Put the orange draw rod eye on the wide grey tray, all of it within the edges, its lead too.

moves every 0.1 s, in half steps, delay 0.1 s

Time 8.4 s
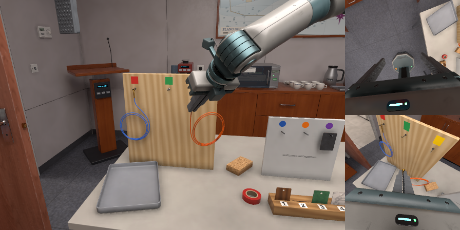C518 R514551413470568568591499541004e608468387 L462497305500600500535500594128e500451232

R471514463506464471500
R472516466506466471500
R471518468506466471500
R471518470505466470500e452488489
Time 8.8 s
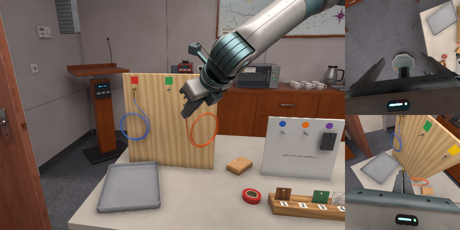C518 R509554409469570564581484556004e602465385 L462497305500600500535500594128e500451232

R470520472505464470500e460504501
R470520477506464471500e461512506
R470522479506464471500e460514508
R469522481506466471500e458520511
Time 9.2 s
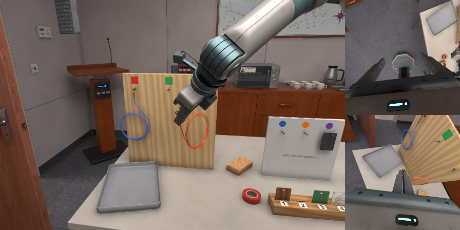C518 R504558404470574560563468571004e595464384 L462497305500600500535500594128e500452232

R468524483506466471500e457520509
R470524484506466471500e457520509
R471524487506464471500e459524510
R471524489506464471500e459522510
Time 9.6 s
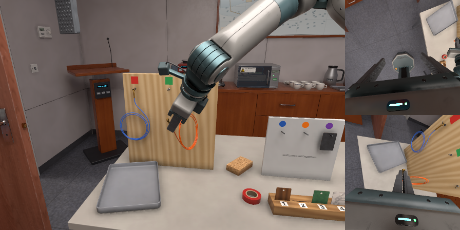C518 R498562402471577557541456580004e588466385 L461497305500600500535500594128e500452232

R472528492506464471500e457524509
R471526494506466471500e456528510
R471528494506466471500e455528508
R473526495506466471500e456526506
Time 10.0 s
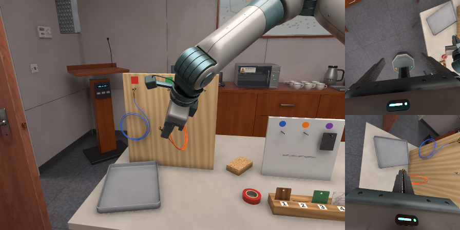C518 R493567401474580554515448584004e582470386 L462497305500600500535500594128e500451232

R473528498506464471500e457530509
R475528499506464471500e457532509
R474528500506466471500e452522501
R475528503508466472500e452522498
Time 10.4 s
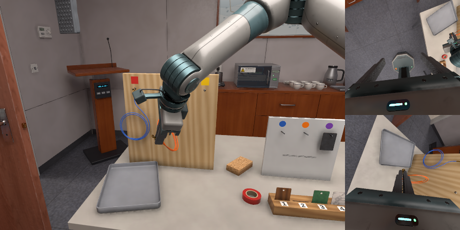C518 R488573401478583552487445582004e575474388 L462497305500600500535500594128e500451232

R475526503508466472500e455528500
R476528504506464471500e458532502
R478526505506464471500e456526499
R480528506507464469500e453518492
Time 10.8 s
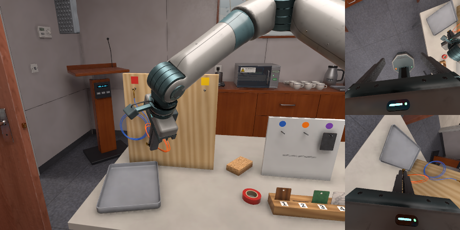C518 R484578402482584551461446575004e568478388 L461497305500600500535500594128e500452232

R482528506506466471500e451516488
R481526507506466471500e452516487
R483524508506466471500e456522491
R483526508506466471500e461534499
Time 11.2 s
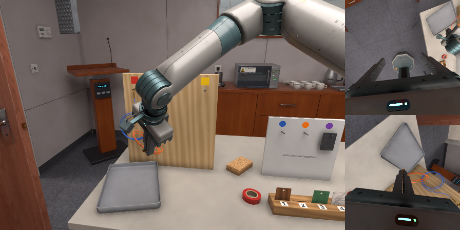C518 R480583404487585550437453562004e561480386 L461497305500600500535500594128e500452232

R485526509508466472500e463538503
R488526511509466470500e462532497
R489524510509464470500
R489522510507464469500
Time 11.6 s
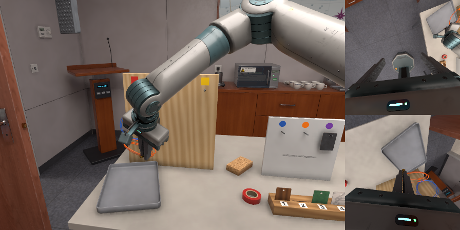C518 R477588406492585552419464546004e555485386 L462497305500600500535500594128e501451232

R492522509506466471500
R494520510506466471500
R495522511506466471500e469524493
R495520511506466471500e476534501
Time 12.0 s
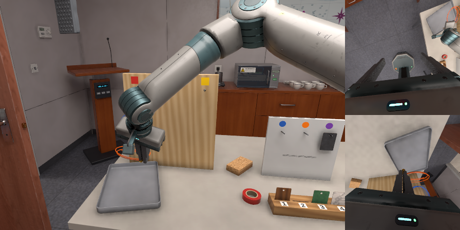C518 R476593408496584554405481524004e548488384 L461497305500600500535500594128e501451232

R498518511506468471500e480540506
R500516507507470474500
R501512506505476480500
R501506503504482486500
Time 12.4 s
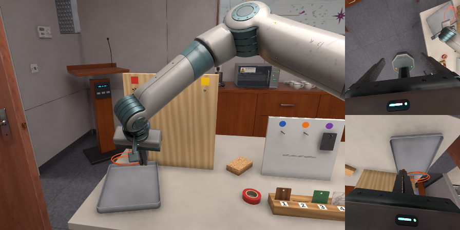C518 R475597410500583556400496505004e545493384 L462497305500600500535500594128e501451232

R502502501503490492500
hold
R503498499501498498500
hold
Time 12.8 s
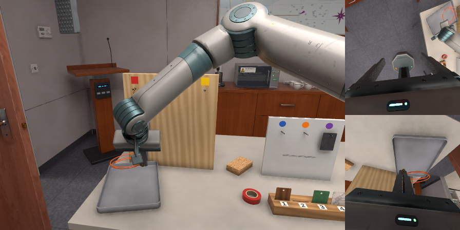C518 R475597411500582557400500501004e545493384 L462497305500600500535500594128e501451232

R502496497
hold
hold
hold
hold
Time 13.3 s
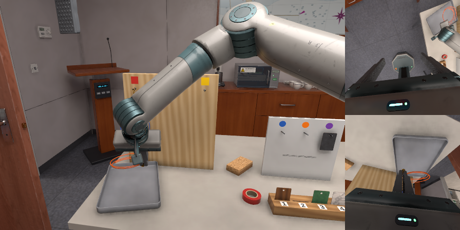C518 R475597411501582557400500501004e544493384 L462497305500600500535500594128e501451232

R501498498 L502500497
R501506498e496514500 L502508497e496516507
R501520498e496528500 L503522495e496530507
R502538497e496544500 L501538494e496546507
R501552498e494556499 L500554496e495556504
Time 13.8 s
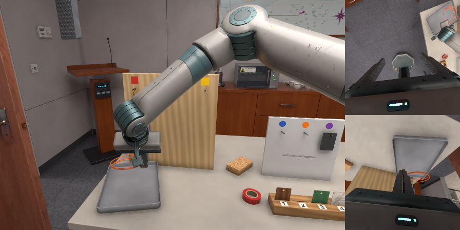C518 R475601411500582557400500501004e544496384 L462501305500600500535500594128e500454232

R501562498e491562499 L500562496e492558502
R501554498e494560499 L502556497e493558503
R502552497e494558499 L502552497e494558506
R502546497e496554500 L502550497e496558507
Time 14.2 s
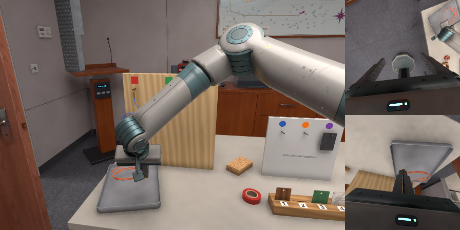C518 R475611411501582557400500501004e544506384 L461511305500600500535500594128e500463231

R502546497e496554500 L503548495e496558507
R501544498e497554498 L502546497e497558508
R501544498e497554498 L502546497e497558508
R501546498e497554498 L502548497e497558508
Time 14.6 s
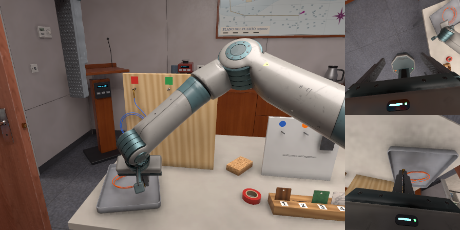C518 R475618411501582557400500501004e544512384 L462518305500600500535500594128e500470231

R502544497e497554498 L502546497e497558508
R502536497e498550499 L502538497e500558512
R499522497e501536498 L502524497e499546513
R501508498 Le500528512
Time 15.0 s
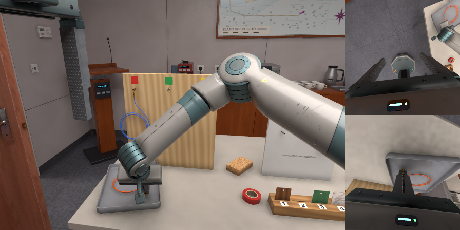C518 R475626411501582557400500501004e544521384 L462526305500600500535500594128e500478231

hold
R502498497
hold
hold
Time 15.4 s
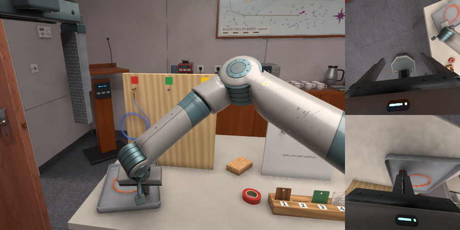C518 R475627411500582557400500501004e545523384 L462527305500600500535500594128e501481232

hold
R501498498500500500518
hold
hold
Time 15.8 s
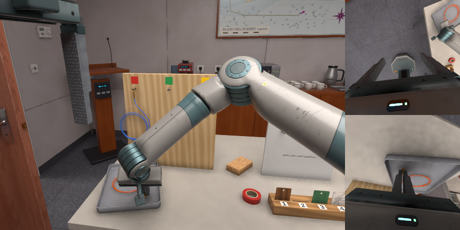C518 R475627411501582557400500501020e544523384 L462527305500600500535500594128e501481232

hold
R501494498
R501488498
R502474497
R501456494
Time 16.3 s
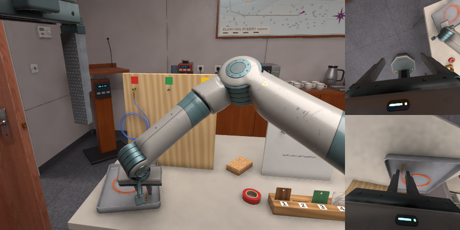C518 R475626411501582557400500501022e545522384 L462527305500600500535500594128e501481232

R502434489
R501414484
R501404479e524470499
R500406477e526480504
